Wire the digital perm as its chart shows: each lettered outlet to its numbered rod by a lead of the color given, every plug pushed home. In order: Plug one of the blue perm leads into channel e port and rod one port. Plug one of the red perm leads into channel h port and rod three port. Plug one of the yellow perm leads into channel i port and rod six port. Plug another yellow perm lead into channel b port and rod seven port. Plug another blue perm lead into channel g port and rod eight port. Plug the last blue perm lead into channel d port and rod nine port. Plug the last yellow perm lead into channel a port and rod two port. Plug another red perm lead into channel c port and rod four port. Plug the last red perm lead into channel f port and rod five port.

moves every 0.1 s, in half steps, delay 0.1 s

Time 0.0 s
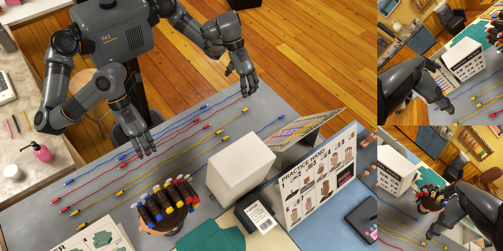C557 R458695365499600500556501417096t517487622i529606624m506607625r482607621e374703387 L541696424500600499445500583096t517513622i529394623m506393625r482393621e526721498

hold
Lm500502500
Lm500519499r501511502
Lm500544486r504542495
Li500501500m500555464r505563468
Lm500542457r504552450
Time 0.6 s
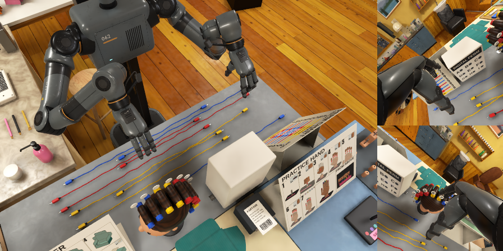C557 R458695365499600500556501417096t517487622i529606624m506607625r482607621e374703387 L541696424500600499445500583086t517513622i529394624m506427617r485422621e526721498

Lm500519469r501524456
hold
Lm500501494r500501493
Lm500500495r500499495
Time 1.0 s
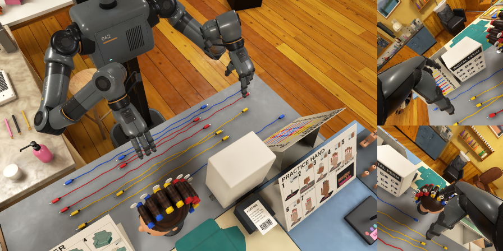C557 R458695365499600500556501417096t517487622i529606624m506607625r482607621e374703387 L541696424500600499445500583071t517513622i529395624m506456579r487460571e526721498

Rm500498500
Rm500481499r501490501
Rm500456486r504458495
Ri500499500m500445464r505437468
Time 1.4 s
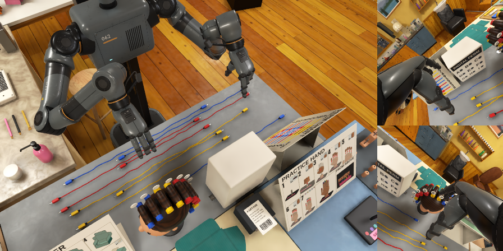C557 R458695365499600500556501417096t517487622i529606624m506595624r483600622e374703387 L541696424500600499445500583071t517513622i529395624m506456575r487459567e526721498

Rm500458457r504448448
Rm500481469r501476454
hold
Rm500499494r500500493
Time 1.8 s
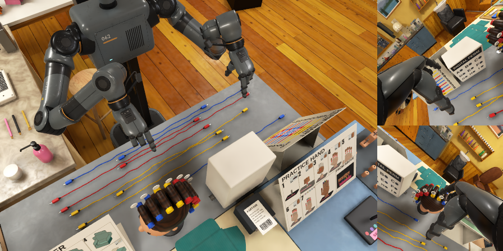C557 R458695365499600500556501417071t517487622i529605624m506544581r487540571e374703387 L541696424500600499445500583071t517513622i529395624m506456575r487459567e526721498

Ri500499501m500500495r500501497 Li500501501
R500516500497500503500t500506502i499489502e485494500 L513512509499502496500t500494502i499511502e508502529
R502540499491502506500t500511502i498484502e469488500 L534532520497508490500t500489502i498517502e518502574
R501568498485500504500t500512501e456506507 L556556533493516483500t500488501i499514500e512508617
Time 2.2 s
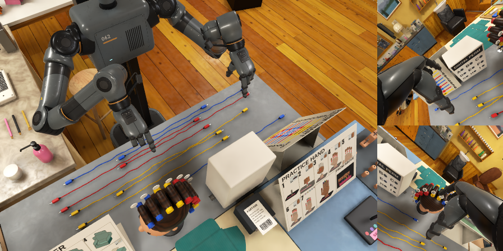C557 R458698364497600498556500417065t517490623i528598625m506544575r487541567e372703387 L543698424502600499446502584065t517510623i528402625m506456575r487459567e527721501

R503592497477494500500t500512500i499491499 L574574545486524479500t500488500i499509499e485530632
R503608495474490496500t500510499i499491499 L582586551480530478500t500490500i499509500
R501614489472488495500t500512500i499490500e447556541 L584590550475534478500t500488500i499512500
R503614487473492499500t500513500i499488500 L583590548477534477500t500488500i499512500
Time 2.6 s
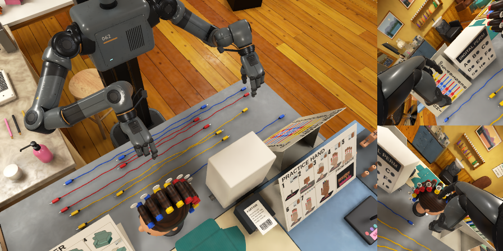C557 R458718363498598482559487421042t517505623i527584625m506544575r487541567e362708391 L560714433515598486464519591042t517495624i527417625m506456575r487459567e524726526

R509614487473498507500t500512500i499488500 L583594548479530475500t500490500i499512500
R514610484476508519500t500509500i499488500 L585596546485524473500t500491500i499512500
R518602483481520528500t500508500i500495500 L584600542492516471500t500493500i499512500
R520590482483526531500t500507500i500495500 L580600537502506468500t500492500i499512500
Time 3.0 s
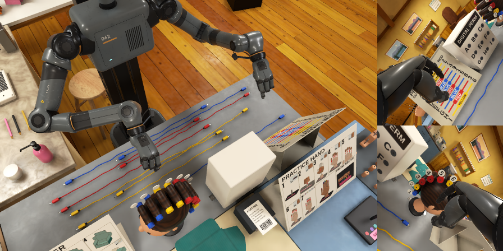C557 R460742359489593465560478423021t517519624i526569625m506544575r487541567e360717396 L578734442529591469488535593022t517483624i525432625m506456575r487459567e512733542

R518580483484528533500t500501500i500495499 L575604532510496466500t500490500i500506500
R516576481486528535500t501511497i499484495m500500498r500500498 L572604529515490463500t500489500i500504500
R514574482486528535500t500503500i500499500m500500501r500499500 L569606527519488462500t500491500e477524477
R509572481485526531500t500508499i499495499m500500499r500500499 L568606523519488462500t500492498i499511497m500500499r500500499
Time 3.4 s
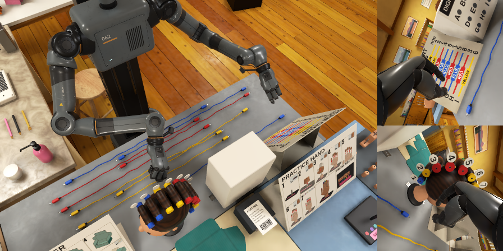C557 R462759355459582460548482414008t517527622i525558622m506544574r487541566e378722397 L596756450551583477494530595006t517471624i525441625m506456575r487459567e508735545

R505570480484522527500t501515496i499489496m500500497r500500498 L567602519515490465500t500498500i500501500m500500501r500501500
R497560482487516522500t499500500i500502500m500500501r500500501e554504517 L557586514513496470500t500496499i500503499m500500501
R492546486490510515500t499494502i501510503m500500502e532502510 L547568506508502475500t501487496i499509495m500500498r500500498
R489530489492504508500t499490503i501513504 L533544501502504483500t500498500i500497500m500500499r500499500
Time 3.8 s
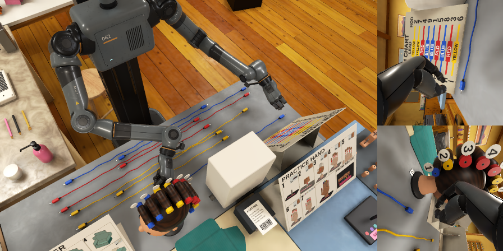C557 R462772351438568459539481410000t517534621i524556622m506544574r487540566e394724401 L610777454570571488495522597000t517466623i524446624m506456575r487460567e506739538

R490518494 L518524499500502492500m500500501r500500501
R495508497498500501500 L510508497501502496500t500504502m500500501
R496504499 L505506497
R498502499
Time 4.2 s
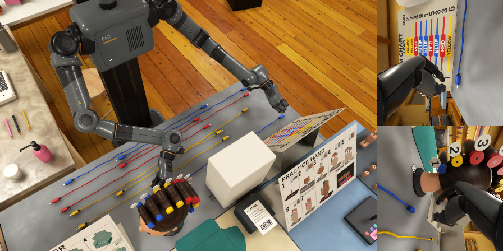C557 R461775350436565458538479410012t517527624i525566625m506544575r487540567e396725402 L614782454574566487498521598000t517465623i524443624m506456575r487460567e509738536

hold
hold
R500500500
hold
L499504498500498500500
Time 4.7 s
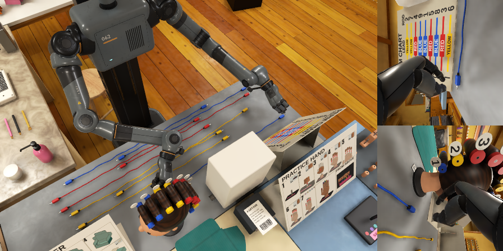C557 R460775349436565458538479410012t517526624i525566625m506544575r487540567e395725402 L614782454574566487498521598000t517465624i524442624m506456575r487460567e510737536

L502520491499496498500
L502536485501494498500
L499538490
L496530501
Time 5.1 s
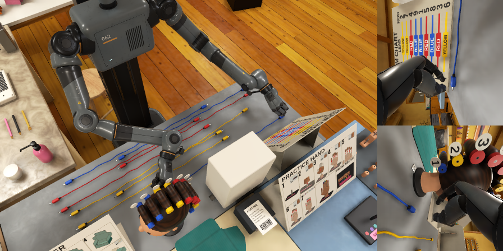C557 R461775350436565458538479410012t517526624i525566625m506544575r487540567e395725402 L615787451575566489495521598000t517465624i524442624m506456575r487460567e509739532

L486516518
L481504528
L477496531
L481488524500496500500t500504500i500496501
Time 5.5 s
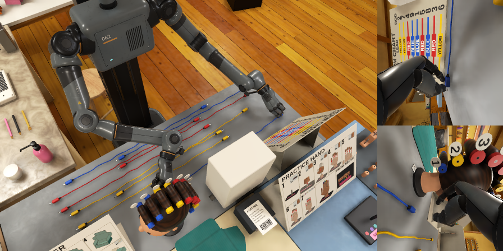C557 R461775350436565458538479410012t517526624i525566625m506544575r487540567e395725402 L612790455575565490495521598000t517465624i524442624m506456575r487460567e506740533

L490470509500488500500t500508500i501492501
L497458497500476500500t500508500
L502460491499462498500
L502468491499450498500
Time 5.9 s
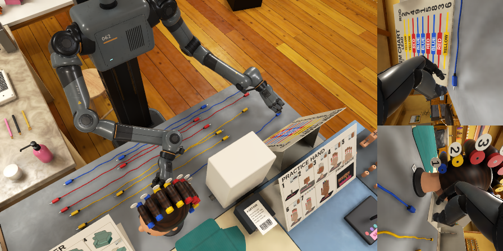C557 R461775350436565458538479410012t517526624i525566625m506544575r487540567e395725402 L610782458576565502479522595011t517473624i525434625m506456575r487460567e494748524

L499476490500446500500
L497478488502446501500e445482339
L496480486502448499500e467468368
L496480486502452499500e486468407
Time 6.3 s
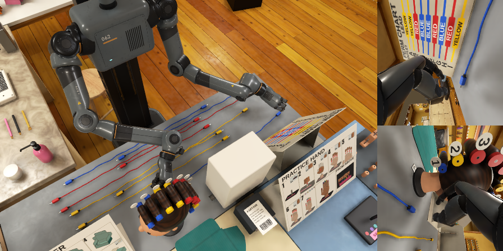C557 R460776349436565458538479410012t517526624i525566625m506544575r487540567e395725402 L610778457569566530445521581012t517474624i525434625m506456575r487460567e483746493

L498482486502462499500e501478448
L501484489501472498500e509488481
L500490494501482498500e511496501
L501492498499490498500e510500508
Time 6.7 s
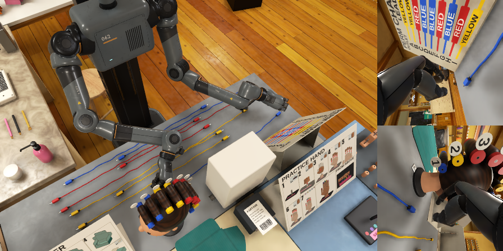C557 R461775349436565458538479410012t517526624i525566625m506544575r487540567e395725402 L610775455561566544429521568012t517474624i525434625m506456575r487460567e483743486

L500496500500496500500e507504511
L500498500500498500500e506504509
hold
hold
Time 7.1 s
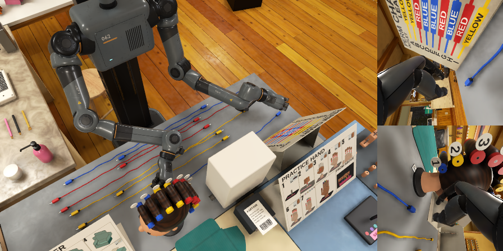C557 R461776349436565458538479410012t517526624i525566625m506544575r487540567e395725402 L610774455560566546427521565012t517474624i525434625m506456575r487460567e485743488

hold
R498526501501500502500 L501526498500494500500e517504518
R498554501 L503556497500488500500e538504533
R498570501500498500500 L506576500501484502500e548498531
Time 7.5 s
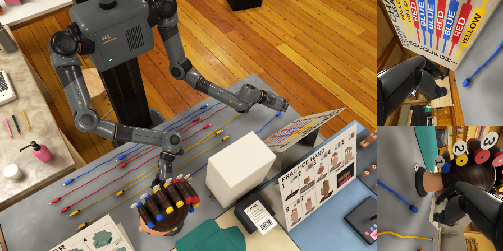C557 R460779350436564458538480410012t517526624i525566625m506544575r487540567e396725403 L610778455558566548425521563012t517474624i525434625m506456575r487460567e486744490

R500572500 L508578500499484502500
R498560499 L504564501498490501500
R499540498500498500500 L499542498
R500520500 L498520501
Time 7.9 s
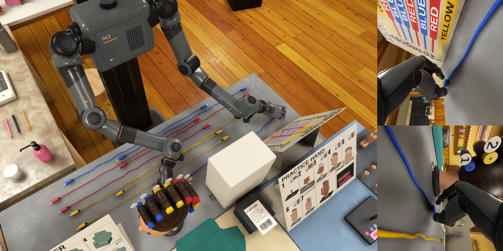C557 R460793349436564458539479410012t517526624i525566625m506544575r487540567e400729408 L611792455553566553419521555012t517474624i525434625m506456575r487460567e496742494

hold
hold
R500502500t501499500 Lt503501500
Rt501503500i500497500 Lt503497500i500505499
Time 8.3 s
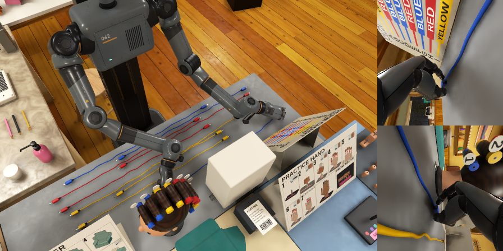C557 R460794349436564457539479410011t516527623i525566625m506544575r487540567e401729409 L611793455554566553420521556011t515473623i525434625m506456575r487460567e497742494

R499500498t501505500i499495500 L496502501500498500500t502495500i499507499
R499498496500498500500t501504500i499495500 L494498500
Rt501504500i500494500 L495496497t501496500i499505500
R499498498498502501500t500504500i499494500 Lt501496500i500504500
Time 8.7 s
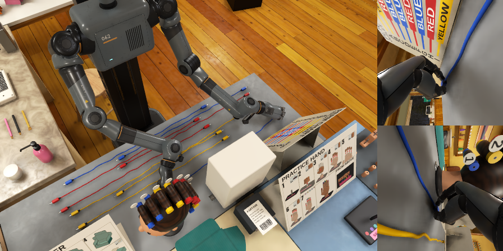C557 R460794349437564457540480411005t517531623i525561625m506544575r487540567e400729408 L610793455553566553419521555004t516468623i525440625m506456575r487460567e496742494

Ri499494500 L500498500500502500500i500505500
R501496502500500500500i500495498 L500496500t501497499i500504498r500500499
R501486502t502511496i499488494m500500497r500500498 L498484501500502500500t501489496i499512495m500500498r500500498
R501476502500496500500t503520492i498481490r500500497 L495470497500506500500t502480493i498519491m500500497r500500497
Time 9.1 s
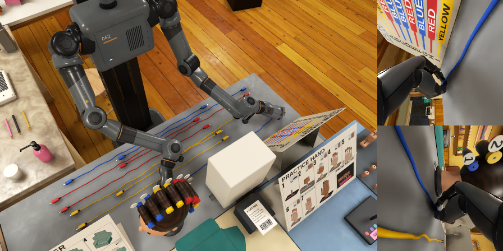C557 R460793349436564457540479411002t516532624i524557625m506544575r487540567e400729408 L610792455554566553420521556001t516467623i524443625m506456575r487460567e496743494

R502470501500488500500t504523491i498479490m500500497 L483454490500516500500t503478491i498521490m500500497r500500497e467516515
R504468507502478501500m500500497r500500497 L465444485500526500500t504479492m500500497r500500497e455526535
R502462516506468500500m500500497r500500497 L437446473498538499500t506479492i498521490m500500497r500500497e444534562
R500458523512462499500m500500497r500500497 L415454467495546495500t507480493m500500497r500500497e447532591
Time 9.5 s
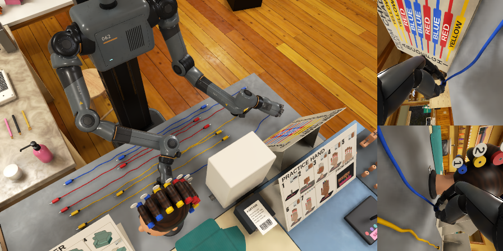C557 R461787350442564451550481416000t514535622i524556624m506544571r487540563e395728405 L605782452561566544429521567000t513464622i524444624m506456571r487460563e489746497

R499460527520460497500t507520492m500500497r500500497 L408462464490550494500m500500497r500500497e467522616
R498466532524462496500 L413468467488552495500e493508628
R500470533528464497500m500500497r500501497 L420476470486552495500m500500497r500499497e500498616
R504472530529464499500 L423478469486550495500
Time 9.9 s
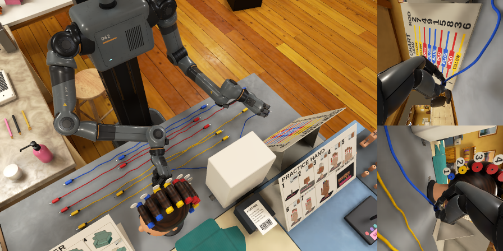C557 R461779357460575447574493433000t514535622i524556624m506544567r487540559e375722397 L584773443576564510463531588000t513464622i524444624m506456567r487460559e481751526

R505470526526462497500i498479490m500500497r500501498e447460479 L425478468486550495500t508480493m500500497
R505470526524460496500e451458480 L424476464486552495500m500499498r500499499
R511468524517458495500 L419476459488552495500
R518468520507458494500t507520493m500501499r500501499 L415476454493550496500
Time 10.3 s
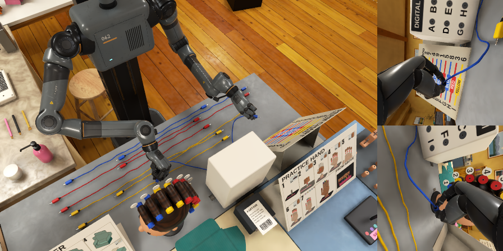C557 R463774362475583451589500454000t514535622i524556624m506544564r487541557e367715394 L570768435576561479494539592000t514465623i524444624m506455564r487459557e482748539

R524472512496458491500 L410478443499548496500r500499499
R530476502487460489500 L406482434506544498500
R530484494480462489500 L406484426512538499500
R527492487478464487500t508521492r500501500 L409486421516532500500
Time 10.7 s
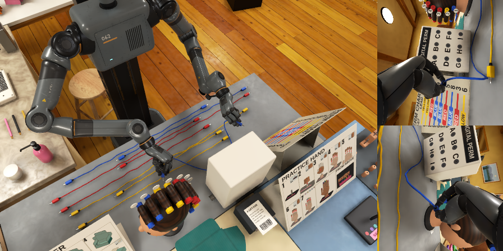C557 R470767364499580440599491487000t514535622i524556624m506545563r486542557e359710393 L547763419566560454528537589000t514465623i524444624m506455564r486457556e499739548

R524502481477464485500 L411490416520526499500
R523508477478462487500 L417494414522524498500
R518514475483464490500 L433502410518528499500t508479492
R514518474490468492500 L452510413514534498500
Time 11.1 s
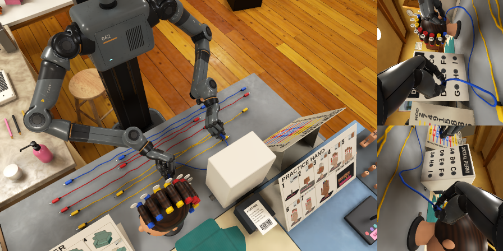C557 R476768360523570432597483515000t515535623i524556624m506545563r486543557e357713395 L528762401557566451546524585000t514465623i524444624m506455564r486457556e516733534

R510518477495476497500 L483518428510532499500
R507512481499482498500 L507520448504524501500
R506506490499488498500 L517514469501516502500
R501504496500494500500 L514506484501510502500
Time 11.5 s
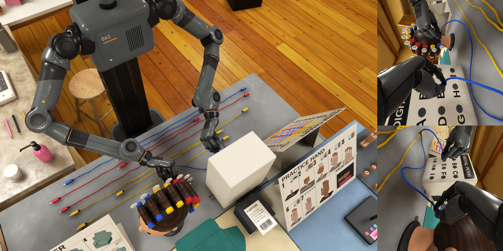C557 R478771356533568435594481529000t515535623i524556624m506545563r486543557e357714396 L525766389549568445561519577000t515465623i524444624m506455564r486457556e524727523

R499502498 L509502494500506500500
R499500496500498500500 L503502497
hold
hold
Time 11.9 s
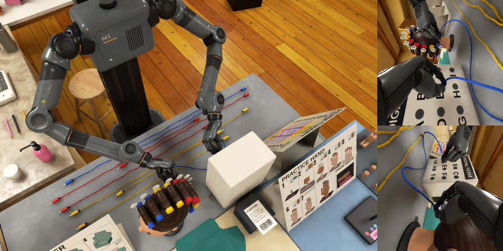C557 R478771355535568435593482531000t515535623i524556624m506545563r486543557e358715396 L527766387547568443563519575000t515465623i524444624m506455564r486457556e527724520

hold
L502498499
R506496500501502498500 L501494496498498501500t508479492
R510494497 L499492490
R508496498502502499500 L498494492
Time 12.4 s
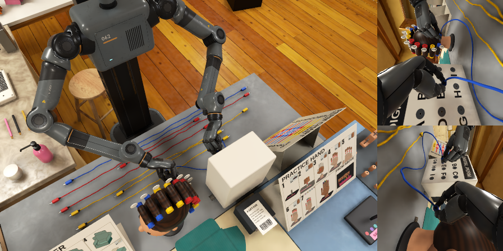C557 R479770355535568436593480530000t515535623i524556624m506545563r486543557e358715396 L527766386547567443563520575000t515465623i524444624m506455564r486457556e527724519

R504498499500502500500t508521492 L499496496
R501498498 L502498493
R503500495 L507498488
R506500492 L507500488
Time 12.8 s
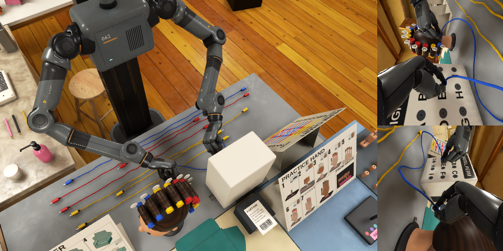C557 R480770355535568435594480529000t517535623i524556625m506545563r486543557e359715396 L527765385547567443563520575000t516465623i524444624m506455564r486457556e527724518

R506500492 L508500492
R504500493 L507500494
R502500493 L505500495
R504500493 L504500493
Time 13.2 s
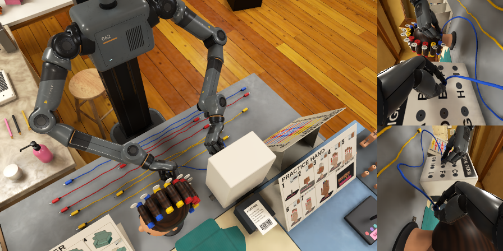C557 R481770353535568435594480529000t517535623i524557625m506545563r486543557e360715395 L529765383547567443563520575000t516465623i524444624m506455564r486457556e528723516

R504500493 L504500493
R503502495 L507500494
hold
L507502496
